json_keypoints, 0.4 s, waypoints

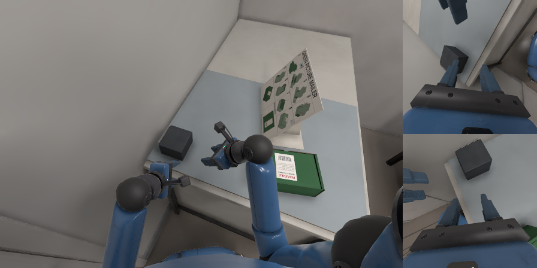R 437 -83 185, 43 44 -79, 72 -70 0, 50. L 395 46 177, 56 -34 -75, -76 16 -63, 50. Base. Camera 103 -9 773, 59 -7 -80, -12 -99 0
{"right": {"points": [385.2, -136.3, 279.8, 411.7, -58.9, 185.3, 461.9, -107.8, 185.3]}, "left": {"points": [327.7, 87.1, 267.1, 368.4, 51.4, 154.4, 421.6, 40.5, 199.0]}, "base": [0.0, 0.0, 0.000]}

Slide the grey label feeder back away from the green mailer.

{"done": true}
